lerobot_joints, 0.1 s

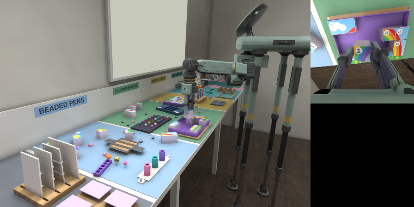R joints -100 105 89 75 75 95 46, 507 529 124, 0 -1 -100, -37 -93 1, 38. Torso joints 619. Base. Camera 414 1675 460, 23 -94 -26, -97 -24 1
{"j1.pos": -100.3, "j2.pos": 105.0, "j3.pos": 89.0, "j4.pos": 74.5, "j5.pos": 75.4, "j6.pos": 95.2, "j7.pos": 46.5, "grip.pos": 32, "t1.pos": 618.6, "forward.pos": 0.0, "left.pos": 0.0, "turn_left.pos": 0.0}

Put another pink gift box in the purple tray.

{"j1.pos": -99.1, "j2.pos": 104.2, "j3.pos": 90.5, "j4.pos": 68.2, "j5.pos": 76.7, "j6.pos": 94.5, "j7.pos": 45.8, "grip.pos": 30, "t1.pos": 618.6, "forward.pos": -0.1, "left.pos": 0.2, "turn_left.pos": 0.0}
